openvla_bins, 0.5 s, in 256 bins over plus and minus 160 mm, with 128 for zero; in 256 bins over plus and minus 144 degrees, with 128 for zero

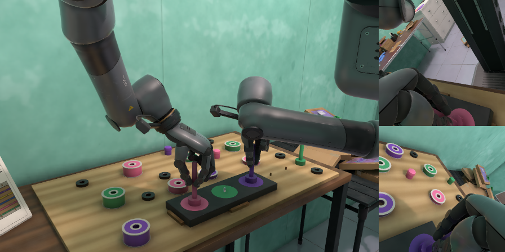R 162 90 868, 0 95 31, 36 -29 89, 0, tips 17 39 123, 24 54 123, 6 57 125, -14 43 57. L 10 124 757, -1 95 32, -100 -2 3, 4, tips 17 -36 123, 24 -54 124, 6 -59 125, -14 -42 56. Camera 447, 0 -95 -31

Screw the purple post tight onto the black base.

128 128 128 128 132 129 19 126 107 135 128 136 130 128 140 132 128 127 128 128 128 129 128 128 128 48 128 132 128 129 120 128 128 123 127 128 129 134
